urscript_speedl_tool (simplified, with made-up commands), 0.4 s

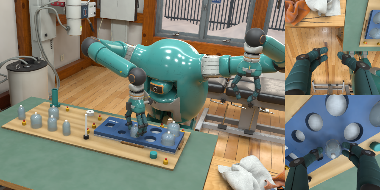R 6 631 1215, 1 100 0, 61 -1 -79, 48, tips 0 -33 145, 12 32 147, -12 32 147. L 430 447 1192, 0 100 -1, -92 0 39, 24, tips 0 21 146, 12 -20 147, -12 -20 147. Base. Camera 690, 2 36 93, 100 -6 0

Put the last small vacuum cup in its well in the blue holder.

right: speedl(in_tool([-0.076, -0.075, -0.152, -0.01, 0.00, 0.12]), a=5)
right: rq_move(157)
right: set_thumb([0.000, 0.000, 0.000])
right: set_index([0.000, 0.000, 0.000])
right: set_middle([0.000, 0.000, 0.000])
left: speedl(in_tool([0.000, 0.000, 0.000, 0.00, 0.00, 0.00]), a=5)
left: rq_move(205)
left: set_thumb([0.000, 0.000, 0.000])
left: set_index([0.000, 0.000, 0.000])
left: set_middle([0.000, 0.000, 0.000])
set_base([0.000, 0.000, 0.000])
